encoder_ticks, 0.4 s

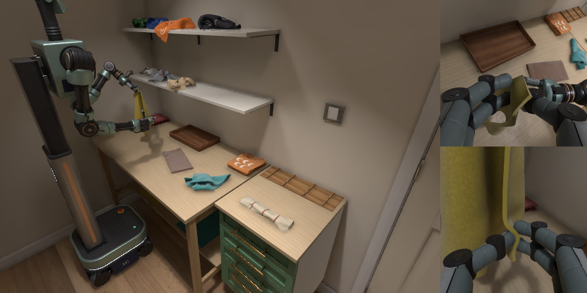R joints -13 -10 92 69 -55 -14, 458 13 180, 54 80 -26, 84 -51 17, 0, tips 0 -5 142, 12 8 145, -12 7 145. L joints 2 -6 132 33 -101 74, 459 84 367, 43 -60 -68, -59 -75 30, 0, tips 0 8 143, 12 -10 145, -12 -7 144. Torso joints 878. Base. Camera -255 -1495 816, 60 65 -48, 72 -69 -3
1899,1929,3090,2836,1421,1892,0,0,-5,142,12,8,145,-12,7,145,2066,1982,3553,2419,893,2890,0,0,8,143,12,-10,145,-12,-7,144,878,0,0,2048

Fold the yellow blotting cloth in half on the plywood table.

1899,1929,3090,2836,1421,1892,0,0,12,132,12,-9,137,-12,-7,137,2066,1982,3553,2419,893,2891,0,0,-11,132,12,7,138,-12,7,137,878,0,0,2048
